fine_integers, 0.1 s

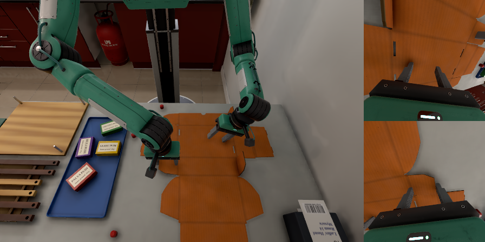R 625 5 27, 0 5 -100, -10 -99 -5, 61. L 534 214 28, -4 -40 -92, -7 -91 40, 59. Base. Camera 868 48 619, -58 4 -81, 6 100 0
62510,509,2748,-30845,1528,20,6062,53413,21368,2774,27277,-1101,-304,5887,0,0,0

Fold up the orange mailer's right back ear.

62570,1594,4562,-30765,1513,11,5989,53388,21205,1993,27113,-1187,-265,5973,-14,3,-3
